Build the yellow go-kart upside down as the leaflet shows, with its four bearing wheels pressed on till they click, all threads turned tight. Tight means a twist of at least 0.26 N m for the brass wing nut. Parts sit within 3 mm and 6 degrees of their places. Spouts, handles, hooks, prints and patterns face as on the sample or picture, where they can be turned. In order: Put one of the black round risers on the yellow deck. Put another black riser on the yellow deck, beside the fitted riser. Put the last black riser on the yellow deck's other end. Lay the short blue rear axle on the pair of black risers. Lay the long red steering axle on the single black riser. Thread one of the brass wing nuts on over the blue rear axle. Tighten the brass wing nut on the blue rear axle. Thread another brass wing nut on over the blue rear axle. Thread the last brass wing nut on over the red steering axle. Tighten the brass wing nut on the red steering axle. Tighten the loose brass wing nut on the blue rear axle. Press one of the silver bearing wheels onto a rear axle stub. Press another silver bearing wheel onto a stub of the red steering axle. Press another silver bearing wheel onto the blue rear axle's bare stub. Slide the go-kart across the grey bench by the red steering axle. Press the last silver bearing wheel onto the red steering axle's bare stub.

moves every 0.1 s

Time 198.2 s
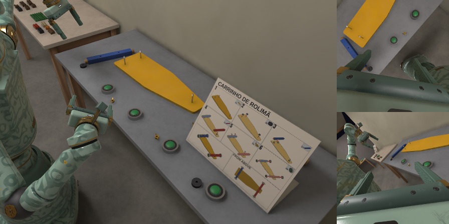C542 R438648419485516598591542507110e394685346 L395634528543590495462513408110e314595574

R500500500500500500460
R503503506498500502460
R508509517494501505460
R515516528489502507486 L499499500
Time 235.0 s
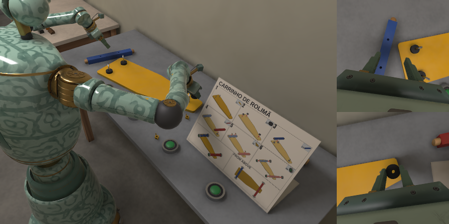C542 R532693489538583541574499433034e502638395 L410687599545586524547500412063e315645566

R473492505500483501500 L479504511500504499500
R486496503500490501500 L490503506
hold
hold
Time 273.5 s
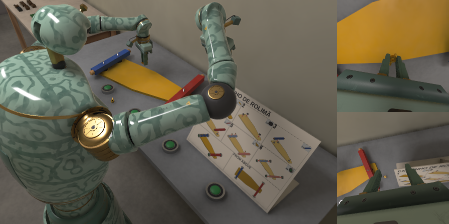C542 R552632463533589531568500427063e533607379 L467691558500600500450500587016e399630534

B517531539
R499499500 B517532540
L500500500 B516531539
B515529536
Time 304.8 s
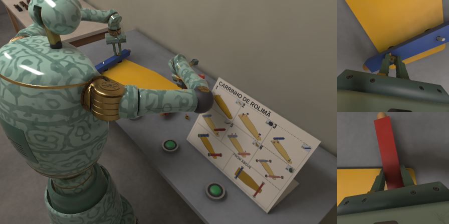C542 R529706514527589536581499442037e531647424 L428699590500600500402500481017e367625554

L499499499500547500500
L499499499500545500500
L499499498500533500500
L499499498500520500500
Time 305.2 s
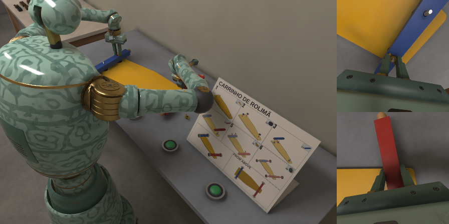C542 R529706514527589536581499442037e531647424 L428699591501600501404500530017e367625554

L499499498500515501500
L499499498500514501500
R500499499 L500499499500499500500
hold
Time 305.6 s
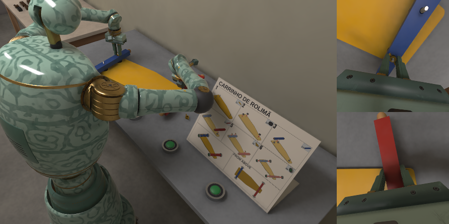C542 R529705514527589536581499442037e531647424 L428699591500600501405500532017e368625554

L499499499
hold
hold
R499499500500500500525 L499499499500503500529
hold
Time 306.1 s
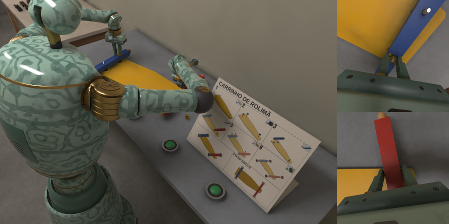C542 R529705514527589536581499442060e531647424 L428699591500600501405500531035e367625554

hold
L499499500500502500500
hold
hold
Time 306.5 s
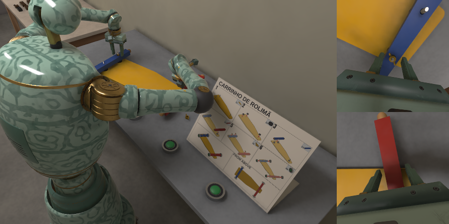C542 R528705514527589536581499442062e531647424 L427698591500600501406500533046e367624554

R500489498 L500488497500498500500
R500478496499498500500 L500478493500493500500
R499473488495492499500 L501479481500478500500
R497475479491485498500 L501488468500463500500
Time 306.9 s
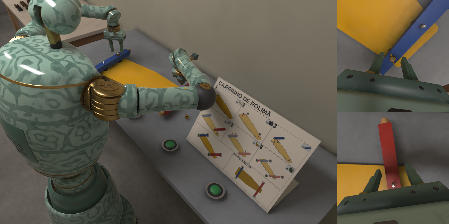C542 R528697511525591534586496449062e532643423 L428692585500600501401500511046e365621554

R497478466486476498500 L502495460500454500500
R496481455481467499500 L503497456500450500500
R495486448480462500500 L502498454500448500500
R495492446480460502500 L502499455500447500500
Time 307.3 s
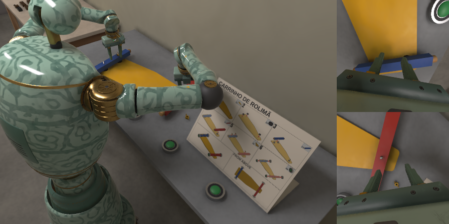C542 R527690491513597519599488498062e535633413 L429691566500600502419501441046e360619554

R495498447482461504500 L502500455499447500500
R496503451484463505500 L502500455499447499500
R497505461488471505500 L502499455500447500500
R497505473492480504500 L502499455500447500500
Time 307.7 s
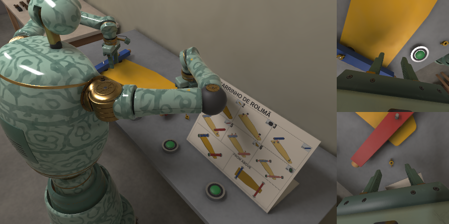C542 R525691473501600502589498546062e535629402 L430691547500600501485501401046e359622554

R498503486495490502500 L502499455499447500500
L502500455499447500500
L502499455500447500500
R500500500500500500500 L502499455500447500500
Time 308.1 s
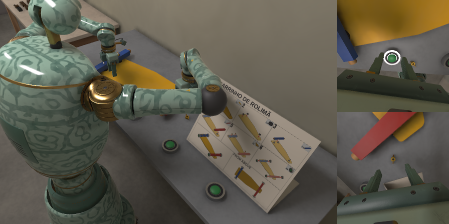C542 R525691471500600499586501550062e535628401 L431691530500600501551501414046e364626554

L502499455499448500500
L502500456499448500500e524513498
L502500457500449500500e527514496
L502499459500452500500
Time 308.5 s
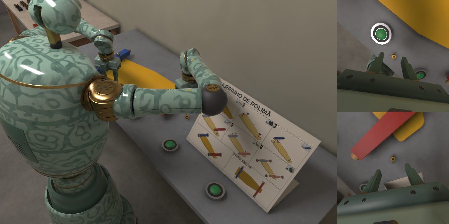C542 R525691471500600499586501551062e535628401 L433690509500600501598500482046e374632553

L501499468500462500500
L500500478499474500500
L500500489499486500500
L500500496
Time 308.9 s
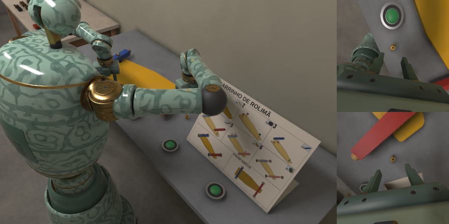C542 R525692471500600499586501550062e535628401 L433691501500600500599500516046e382637552

hold
hold
R500512500500502500484 L500512500500499500500
R500525500500503500500 L500525500500498500500
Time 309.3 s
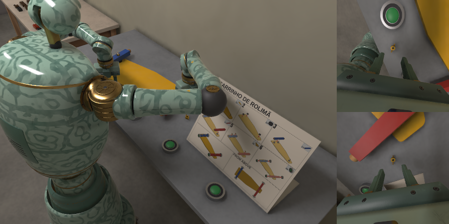C542 R525695471500600499587501549046e535629401 L433694500500600500599500517046e382638551

R500533499500504500500 L499533500500497500500
R500534499501504500500 L499534500
R499530499501503500500 L499530499500498499500
R500524500 L500525499
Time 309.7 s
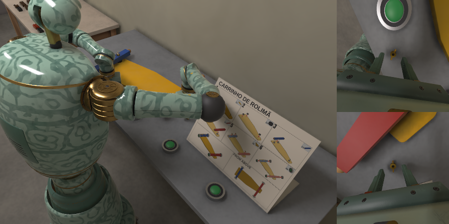C542 R525709471500600499589500545046e535636402 L433708500500600500598500520046e381647550

R500519500500501500500 L500519500
R500514499 L499514500
R499507499 L499507500
hold
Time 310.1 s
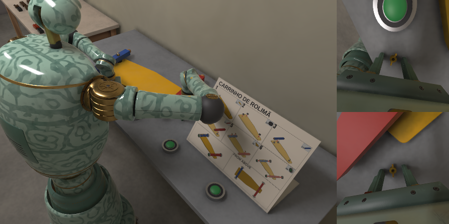C542 R525714471500600499590501544046e535638403 L433713501501600500598499520046e380651550

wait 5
R500500500 L501499500
hold
L500500499
hold
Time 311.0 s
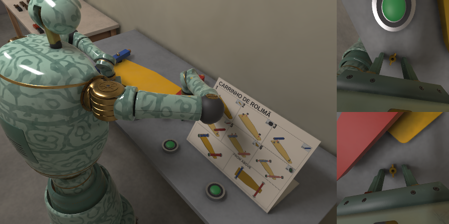C542 R525714471500600499590501544046e535638403 L433713501501600500598499520046e380651550

R499499500500500500460 L499500499500500500460
R499499500500500500460 L500499500500500500460
R500499500500500500462 L500499500500500500466
hold
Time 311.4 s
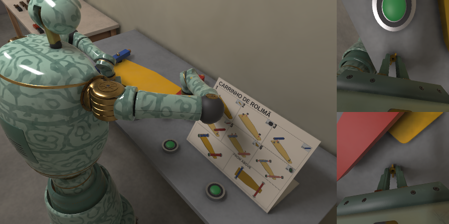C542 R525714471500600499590501544016e535638403 L433713501501600500598499520017e380651550

hold
hold
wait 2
R499488500500499500500 L499488501
R499477501500496500500 L498477504500497500500
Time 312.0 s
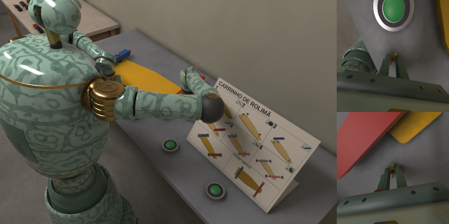C542 R525711471500600499589501545016e535638402 L433709501501600500598499521016e380650550

R499472507500486500500 L494475515500487501500
R498472513500475500500 L491479528500477501500
R498475520500464500500 L487485540500468500500
R497478524500455500500 L484489548501462500500
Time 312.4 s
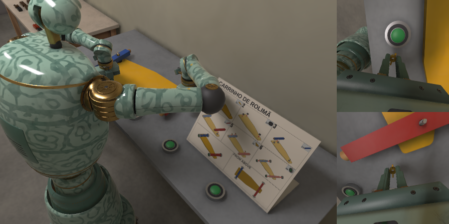C542 R524700478500600499562501578016e535632407 L429701515501600500583500556016e369646553

R497482525500451499500 L483490551501459500500
R497484525500451499500 L483490551501458501500
R497487525500451500500 L483490551500459501500
R497490525500451500500 L483490551500459500500
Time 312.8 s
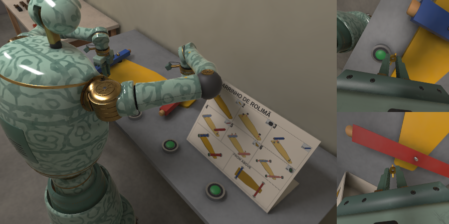C542 R523693489500600499493501600016e534626418 L421697537500600500535500594016e352644553

R497493525500451500500 L483490551501459500500
R497495525501451500500 L484490550501459501500
R497497524501453500500 L484490549501460501500e485492498
R498499522500456500500 L485490546501463500500
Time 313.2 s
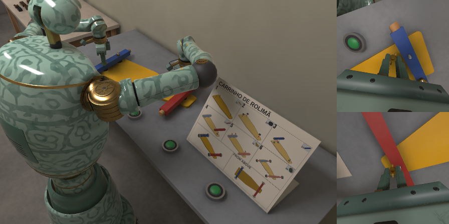C542 R522692500500600499430500571016e531623428 L414693559500600500474500597016e343642552

R498500518500466500500 L488492536501471500500
R498501512500476500500 L492495524501480500500
R499501505500487499500 L496497512501490500500
L499499503501497500500
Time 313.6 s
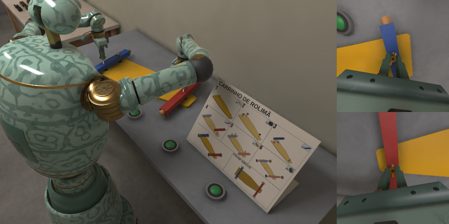C542 R521692504500600499412501547016e528622434 L411691568500600500451500587016e340641551

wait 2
L500499499
hold
R500500499 L500500499
R500503500 L500503500
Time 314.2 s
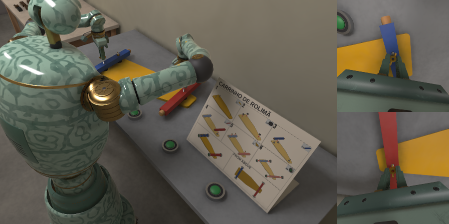C542 R521692504501600499412501547016e528622434 L411691568500600501451499587016e340641551

R500505500500500501500 L500505500
R500505500 L500506499500500499500
R500505499 L500505499
R500505499 L499505499
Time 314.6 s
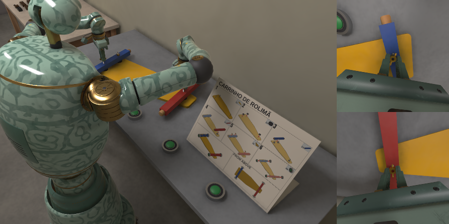C542 R521695504500600499412500547016e528623434 L411694568501600501451500587016e340642551

R500505499 L499505500
R500505500 L500505500
R500505500 L500505500
R500505500 L500505499
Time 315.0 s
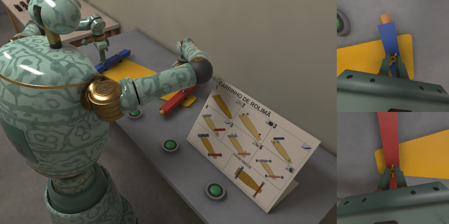C542 R522697504500600499412500547016e528625435 L411696568501600501451500587016e340643551

R500505499 L500505499
R499504499 L500503500
hold
hold
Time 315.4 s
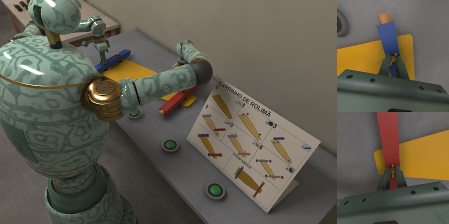C542 R522699504500600499412500547016e528626435 L411698568501600501451500587016e340644550

L499499499
hold
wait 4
R499499500500523500500 L500500499500524500500
R499500500500546500500 L500501499500547500500
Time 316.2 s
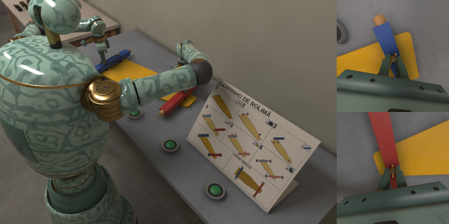C542 R522699504500600499425501566016e528626435 L411698568501600501473499596016e340644551

R499500500500555500500 L500501499500556500500
R499500500500555500500 L500501500500556500500
R499500500500556500500 L500501500500555500500
R499500500500556500500 L500501500501555500500
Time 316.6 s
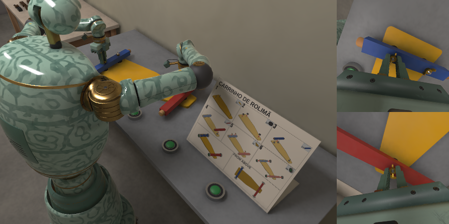C542 R522699504500600499497501600016e529629434 L411698568501600500552499585016e340641551

R499500500500556500500 L500501500501556500500
R499500500500556500500 L500501500501556500500
R499500500500556500500 L500501500501556500500
R499500500500556500500 L500501500501555500500e501490501
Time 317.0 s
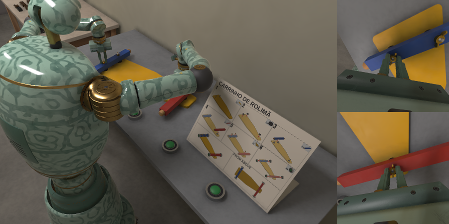C542 R522699504500600499572500569016e529631433 L411698567501600501598499518016e340638551

R499500500500556500500 L500501500500556500500
R499500501499556500500 L500501500500556500500
R499500501499555500500 L500501500501556500500
R499500500500555500500 L500501500501555500500
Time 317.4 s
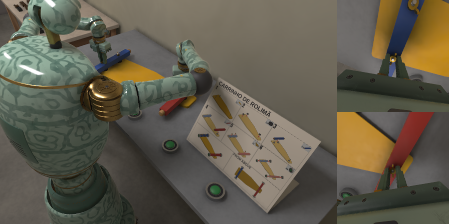C542 R521699504500600498600500494016e529634434 L411698568501600501580500440016e340634552

R499500500500556500500 L501501500500555500500
R499500500500556500500 L501501500500556500500
R499500500500555500500 L501501500501556500500
R500500500500555499500 L501501500501556500500
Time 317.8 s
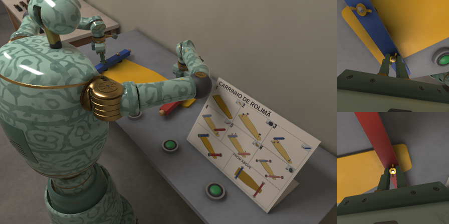C542 R521699504500600499563499422016e529638433 L411698568500600501510501400016e341631552

R500500500500556499500 L501501500500556500500
R500500500500556500500 L501501500500556500500
R500500500500555500500 L501501499500556499500
R500500500500555500500 L500501499500556499500e501492500
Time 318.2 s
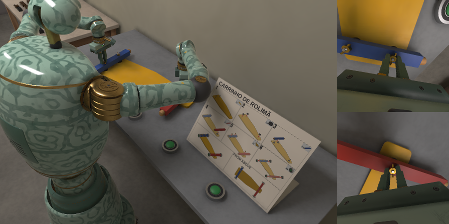C542 R521700504500600499485499401016e529642433 L411698568501600501433501426016e341629552

R499500500500556500500 L500501499500555500500
R499500500500556500500 L500501499501555500500
R499500500500555500500 L500501499501556500500
R499500500500555500500 L500501499500556500500
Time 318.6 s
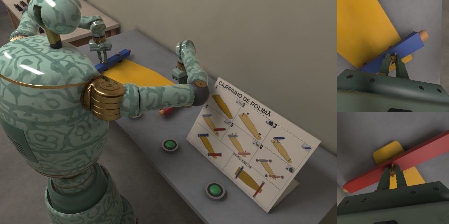C542 R521700504500600499417499445016e528647433 L411698568501600501400501500016e342626552

R499500500500556500500 L500501499500555500500
R499500500500556500500 L500501499500554500500
R499500500500555500500 L500501499500545500500
R499500500500550500500e495515501 L500501499500533500500
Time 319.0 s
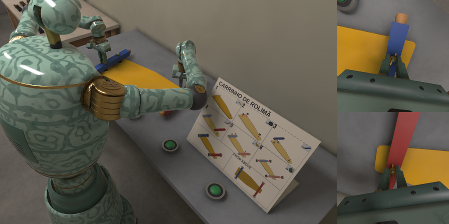C542 R522700504500600499403500523016e526652433 L411698568501600501424500565016e342624552

R499500500500531500500 L500501499500518500500
R499500500500511500500
hold
hold
R499499500500499500532 L499500499500501500532
